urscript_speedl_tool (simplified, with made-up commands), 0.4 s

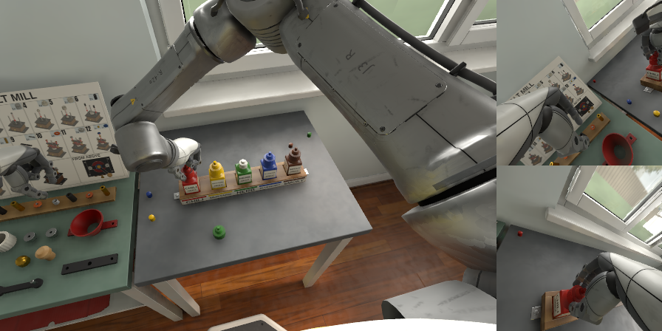R -170 540 416, -1 100 0, 39 0 92, 26, tips 15 29 134, 26 72 135, 7 72 135, -11 46 60. L -460 465 313, 0 100 0, 2 0 -100, 13, tips 15 -30 134, 17 -71 135, 7 -47 81, -11 -44 72. Base. Head -13 51. Camera 657, 0 78 63, 100 0 0

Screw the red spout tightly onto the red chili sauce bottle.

right: speedl(in_tool([0.003, 0.002, 0.000, 0.00, 0.00, 2.10]), a=5)
right: rq_move(228)
right: set_thumb([0.000, 0.000, 0.000])
right: set_index([0.000, 0.000, 0.000])
right: set_middle([0.000, 0.000, 0.000])
right: set_ring([0.000, 0.000, 0.000])
left: speedl(in_tool([-0.001, 0.000, 0.001, 0.00, 0.00, 0.00]), a=5)
left: rq_move(223)
left: set_thumb([0.000, 0.000, 0.000])
left: set_index([0.000, 0.000, 0.000])
left: set_middle([0.000, 0.000, 0.000])
left: set_ring([0.000, 0.000, 0.000])
set_base([0.000, 0.000, 0.000])
set_head([0.00, 0.00])
